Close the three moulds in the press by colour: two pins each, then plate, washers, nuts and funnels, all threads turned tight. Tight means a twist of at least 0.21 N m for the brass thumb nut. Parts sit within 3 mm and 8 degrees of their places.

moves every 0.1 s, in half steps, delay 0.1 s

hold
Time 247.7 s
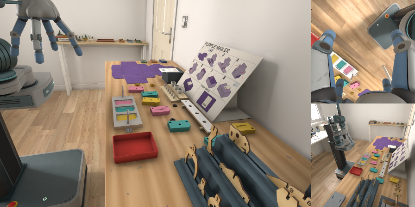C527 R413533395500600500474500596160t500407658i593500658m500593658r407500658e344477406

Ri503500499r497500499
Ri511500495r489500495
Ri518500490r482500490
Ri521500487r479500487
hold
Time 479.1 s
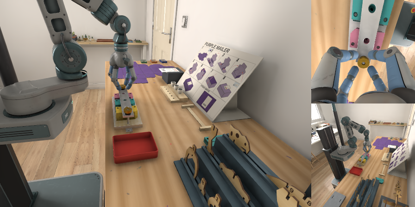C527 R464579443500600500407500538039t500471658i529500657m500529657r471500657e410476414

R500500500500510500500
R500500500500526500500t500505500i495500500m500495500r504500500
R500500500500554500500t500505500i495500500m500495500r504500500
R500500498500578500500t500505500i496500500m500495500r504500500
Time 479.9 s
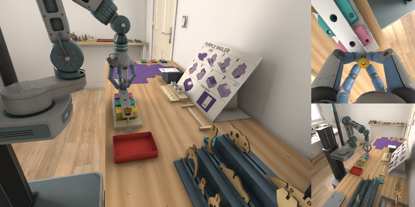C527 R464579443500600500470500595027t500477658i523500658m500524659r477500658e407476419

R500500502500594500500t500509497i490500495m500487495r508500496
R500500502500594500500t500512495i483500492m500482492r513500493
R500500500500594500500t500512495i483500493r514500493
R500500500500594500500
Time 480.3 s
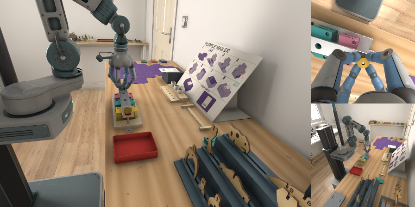C527 R464579443500600500529500596022t500479658i522500657m500521657r480500657e406476422

R500500500500594500500t500509497i489500496m500489496r508500496
R500500502500594500500
R500500502500594500500
R500500502500594500500t500510495i488500494m500488494r510500495
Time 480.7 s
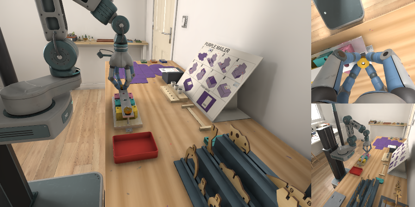C527 R464579443500600500583500556023t500479658i521500658m500521658r479500657e406475425

R500500502500596500500t500511495i486499493m500486493r512499494
R502500502500596500500t500512494i485499492m500485492r514499493
R502500502500594500500i485499493
R502500502500594500500i486499493r513499493
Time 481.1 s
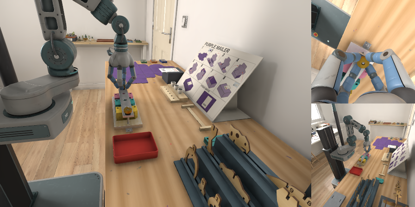C527 R464579443499600500600501491022t500479658i521500657m500521657r479500657e405475427

R502500502500594498500i486499493m500485493r513499493
R502500502500596498500
R502498502500596500500
R502498502500596500500
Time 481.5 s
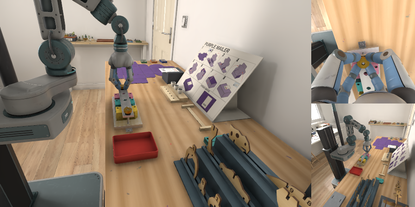C527 R464579443500600500571500430022t500480658i521500657m500521657r479500657e405475428

R502500500500594500500
R502500500500590498500
R502498500500570500500
R502498500500548500500
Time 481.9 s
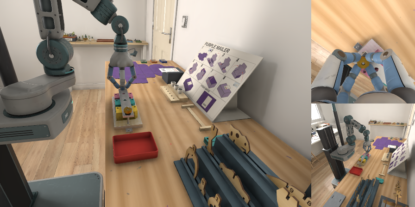C527 R464579443500600500515500401022t500480658i521500657m500521658r479500657e404475430

R500500500500492500500i486499493r514499493
hold
Ri486499493r515499493
Rt500511495i486499493r515499493
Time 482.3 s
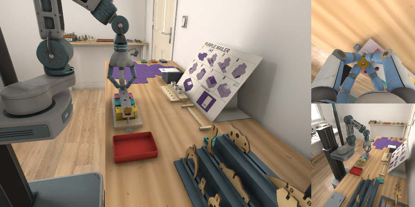C527 R464579443500600500515500401022t500480657i521500657m500521658r479500657e404475430

Ri486499493r515499493
R500500500500502500500t500513494i484499492m500481491r517499492
R500500500500512500500t500515493i481499490m500479489r520499490
R500500500500522500500i481499490m500478489r520499490
R500500500500528500500i481499490r520499490
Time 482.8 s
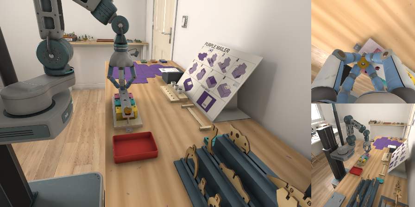C527 R464579443500600500509500400022t500480657i521500657m500521658r479500657e404475430

R500500498500530500500i481499490r520499490
R500500498500530500500i481499490r520499490
R500500498500530500500i480499490m500477488r521499489
R500500498500522500500i480499490r521499489
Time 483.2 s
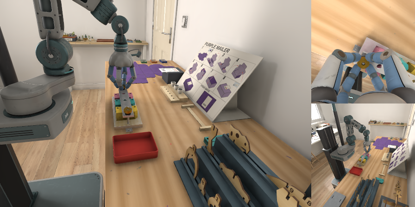C527 R464579443500600500491500400024t500480658i521500657m500522658r478500657e404475430

Ri481499490r521499489
Ri481499490r522499488
hold
Rt500511495i485499493m500481491r517499492
Rt500504499i495500498m500494498r506500498
R498498498t500499500i501500500m500501500r499500500
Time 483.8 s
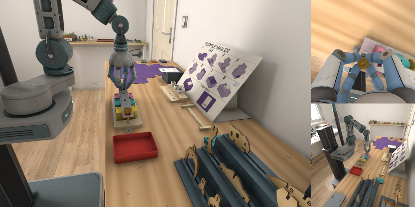C527 R464579443500600500485500401024t500480658i521500657m500523658r478500657e404475430

R498496498t500497500i503500500m500503500r497500500
R500492498t500495499i505500499m500505499r495500499
R502474500500500500500t500492499i507500500m500506499r493500500
R509456504500496500500i506500500m500504499r496500500
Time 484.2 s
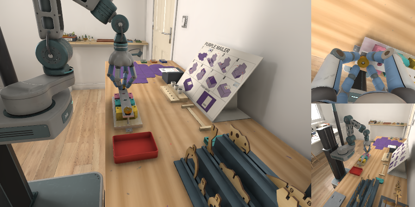C527 R464577443500600500484500401032t500476658i525500657m500527658r474500657e404475430

R539456523500484500500t500497500i503500500m500501499
R574468543500470500500
R599486558500460502500i499500500
R608498563500454500500
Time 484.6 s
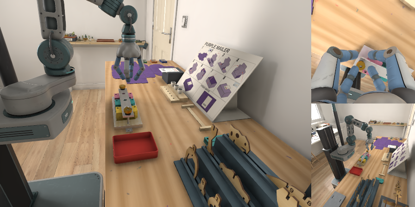C527 R474569449500600500499500400039t500471657i529500657m500529657r471500657e408475430

R610506564502448500500
R611506566502446500500
R611506566502444498500
R611508566502444498500
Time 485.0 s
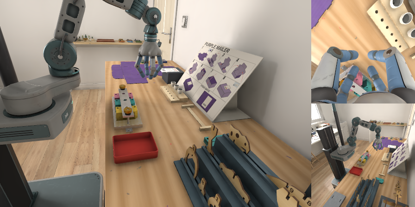C527 R497570463499600499535500406039t500471657i528500657m500529657r471500657e432481436

R610510564502448498500
R610512562502452498500
R599518558502458498500
R581526548502466500500
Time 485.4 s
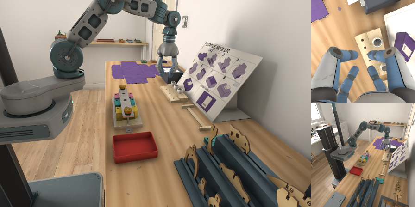C527 R520572476500600499566500425039t500471657i528500657m500529657r471500657e454493443

R553534530502478500500
R527538513502488498500
R507536505
R502532502
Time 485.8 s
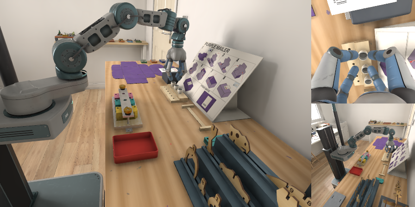C527 R529579482500600499576500435039t500471657i528500657m500529657r471500657e467506447

R502528500502500500500
R500524500
R500520500
R498516500
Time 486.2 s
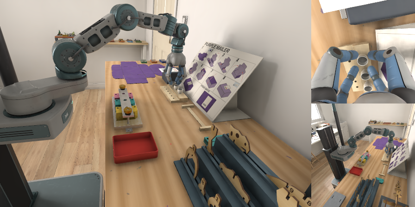C527 R529585482500600500577500436039t500471657i528500657m500529657r471500657e467507447

R500508500
hold
hold
Rt500505500i496500500m500496500r505500500
hold
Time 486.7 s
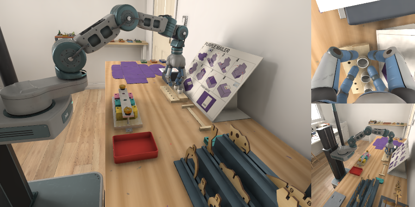C527 R529586482500600500576500436039t500471657i528500657m500529657r471500657e468507447

Ri496500500m500496500r505500500
Rt500505500i496500500m500496500r505500500
Rt500505500i496500500m500496500r505500500
Rt500505500i496500500m500496500r505500500
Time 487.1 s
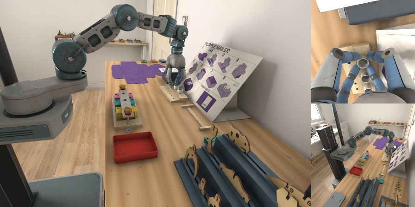C527 R529586482500600500576500436029t500477657i524500657m500525657r476500657e468507447

Rt500499500i498500500m500495500r505500500
Rt500503498i496500498m500497498r504500498
Rt500506497i492500496m500492496r508500496
Rt500508497i491500496m500492496r509500495
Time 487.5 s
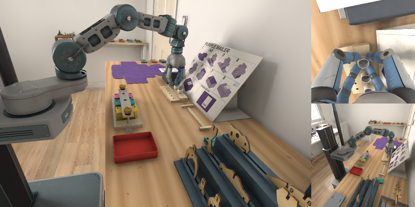C527 R529586482500600500576500436025t500478658i523500658m500522658r479500658e468507447

Rt500506497
R500500500
R500488500
R500466500t500505498
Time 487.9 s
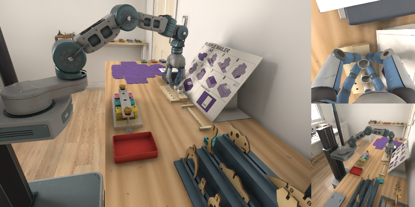C527 R529586482500600500576500436023t500480657i522500657m500522657r480500657e468507447

R486448489
R461440469e452444485
R437444449
R420460434
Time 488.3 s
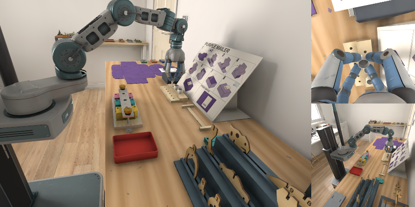C527 R526577479500600500576500435023t500479657i522500657m500522657r480500657e463501445

R412474425
R407482422
R405484423
R407484422
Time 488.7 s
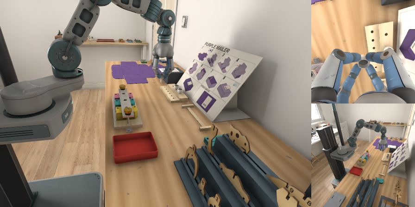C527 R508571465501600501576500436023t500479657i522500657m500522657r480500657e444485437

R407484422498502502500
R407486422
R407486422
R407486422
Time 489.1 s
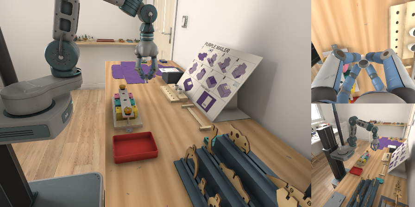C527 R489567449501600501576500435023t500479657i522500657m500522657r480500657e424477429

R413494427
R422506436
R444518452
R470530473
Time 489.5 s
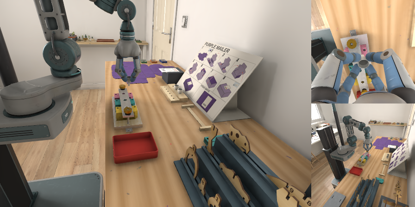C527 R471566434501600501576500435023t500479657i522500657m500522657r480500657e404476424

R490530490
hold
hold
hold
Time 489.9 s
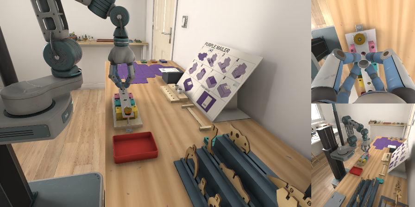C527 R467571430500600500576500435023t500479657i522500657m500522657r480500657e402476424

R500502500498500498500
R500506500497500494500
R498508500497500493500e488500511
R498510500499500494500e490498512
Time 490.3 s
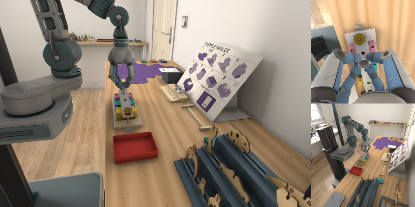C527 R467572430502600499576498435023t500479657i522500657m500522657r480500657e401476424

R498510500e498498509
R502510498e501498506
R500508500i491499496m501492496r508499496e503498506
R500508500e503498506
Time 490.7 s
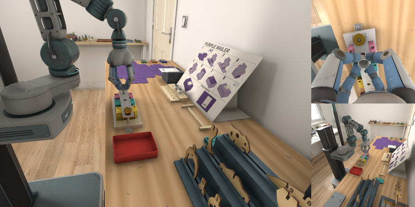C527 R467574430504600499576496435023t500479657i522500657m500522657r480500657e400476426

R500508500e505498505
R500510500e505500505
R500510500e505500505
R502508500
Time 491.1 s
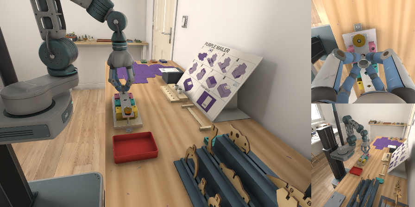C527 R467576430504600499576496435023t500479657i522500657m500521657r480500657e401475427

R500508500
R500510500
R500508500
hold
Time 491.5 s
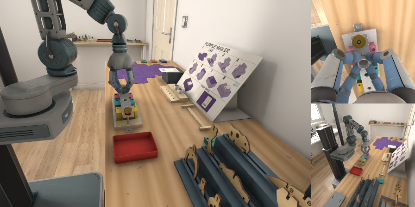C527 R467578430504600499576496435023t500479657i522500657m500521657r480500657e403475428

hold
Rt500504499i493499497m501494498r506499498
R500498500t500501499i498500499m500498499r502500499
R500496500t500499500i501500500m500501500r499500500
R500490500t500497500i503500500m500503500r497500500
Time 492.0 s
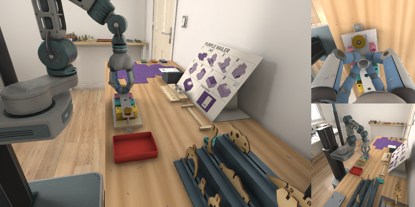C527 R467578430504600499576496435024t500479657i522500657m500522657r479500657e403475428

R500472500t500495500i505500500m500505500r495500500
R507456505t500494500i506500500m500507500r493500500
R539456523500496500500i504500500m500504500r495500500
R576468544500492502500
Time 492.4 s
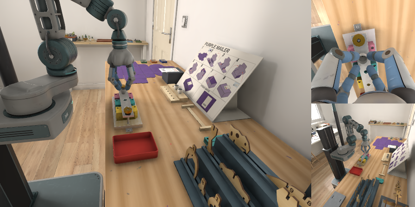C527 R467573431504600499576496435033t500474657i526500657m500526657r475500657e400475428

R599488558500488502500
R608500563500488502500
R611506566500486502500
R611510566502486502500
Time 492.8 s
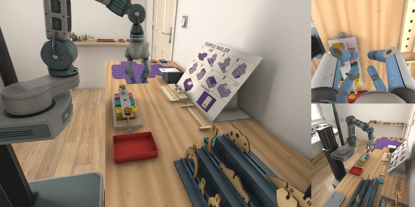C527 R489569443503600498581497441038t500472657i528500657m500528657r472500657e425478431

R611510566502484500500
R611508566502484500500
R613510566502486502500
R610512564502486502500
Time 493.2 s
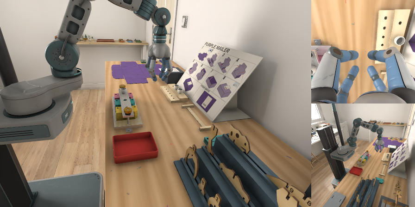C527 R509570456501600499586498450038t500472657i528500657m500528657r472500657e442484435

R599520558502488500500
R581528549502492498500
R553534530502494498500
R527538513
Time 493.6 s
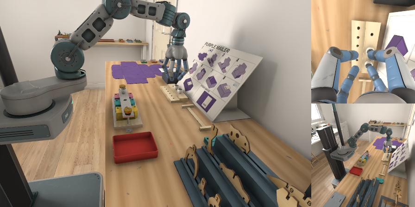C527 R529574468500600499590500457038t500472657i528500657m500528657r472500657e463498440

R509536502e507518507
R502534502
R500528500
R500526498
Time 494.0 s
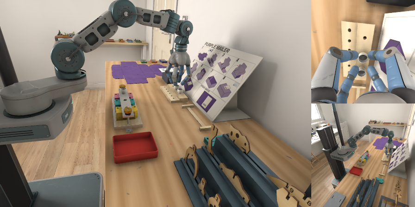C527 R532581470500600499591500458038t500472657i528500657m500528657r472500657e467504442

R500520498
R500514500
R500508500
hold
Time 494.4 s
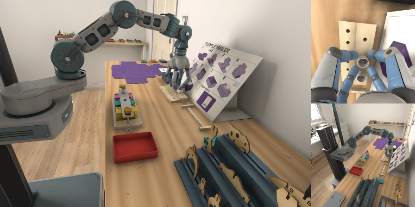C527 R532586470500600500591499458038t500472657i528500657m500528657r472500657e467505442

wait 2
Rt500504500i496500500m500496500r504500500
hold
Rt500504500i496500500r504500500
Rt500504500i496500500m500496500r504500500
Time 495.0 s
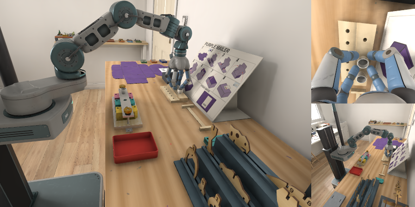C527 R532586470501600500591499458033t500474657i526500657m500526657r474500657e467505442

Rt500504500i496500500r504500500
Rt500504500i496500500m500496500r504500500
Rt500504500i496500500m500496500r505500500
Rt500501499i499500499m500499499r502500499
Rt500504498i494500497m500495498r506500497
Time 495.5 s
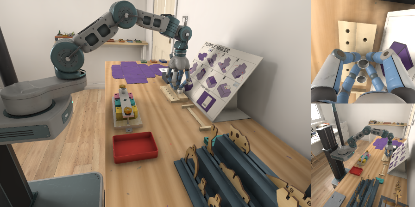C527 R532586470501600500591499458025t500479658i522500658m500522657r478500658e467505442

Rt500506497i491500495m500492496r509500495
Rt500505498i491500496
hold
R500488500
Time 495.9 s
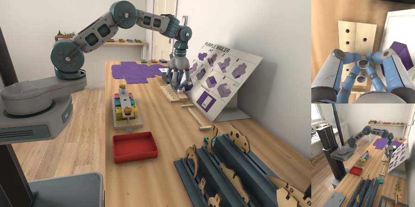C527 R532586470501600500591499458023t500480657i521500657m500522657r479500657e467505442

R500466500
R487446486500504500500
R463438466500510500500
R438444445500518502500
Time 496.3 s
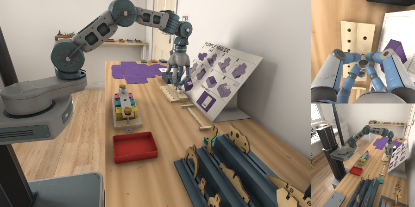C527 R531580469501600500590499457023t500480657i521500657m500522657r479500657e466502441

R421460430500522502500
R413476421500526502500
R409482418498528500500
R406484416498528500500
